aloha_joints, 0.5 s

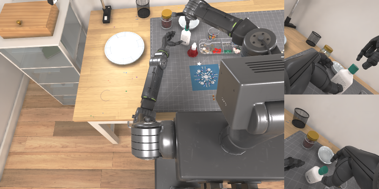R joints 93 -5 -104 41 69 -64 65, 702 22 941, 0 0 -100, 98 -19 0, 29, tips 13 10 105, 13 67 105, 5 37 63, -9 33 55, -18 33 50. L joints 24 8 -17 79 40 -18 58, 676 73 867, 49 -86 -17, -87 -50 0, 56, tips 13 -5 105, 18 -74 106, 3 -74 105, -10 -74 102, -23 -75 92. Torso joints 677. Camera -49 174 1706, 42 9 -90, 1 -100 -9
[0.412, 0.142, -0.297, 1.370, 0.694, -0.319, 1.018, 0.69, 0.013, -0.005, 0.105, 0.018, -0.074, 0.106, 0.003, -0.074, 0.105, -0.010, -0.074, 0.102, -0.023, -0.075, 0.092, 1.624, -0.086, -1.807, 0.707, 1.207, -1.120, 1.135, 0.36, 0.013, 0.010, 0.105, 0.013, 0.067, 0.105, 0.005, 0.037, 0.063, -0.009, 0.033, 0.055, -0.018, 0.033, 0.050, 0.677]

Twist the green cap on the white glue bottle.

[0.412, 0.143, -0.297, 1.369, 0.695, -0.319, 1.018, 0.69, 0.013, -0.005, 0.105, 0.018, -0.073, 0.106, 0.003, -0.074, 0.105, -0.010, -0.074, 0.102, -0.023, -0.075, 0.092, 1.597, -0.097, -1.812, 0.685, 1.192, -1.100, 1.138, 0.16, 0.013, 0.022, 0.105, 0.013, 0.056, 0.105, 0.005, 0.037, 0.063, -0.009, 0.033, 0.055, -0.018, 0.033, 0.050, 0.677]
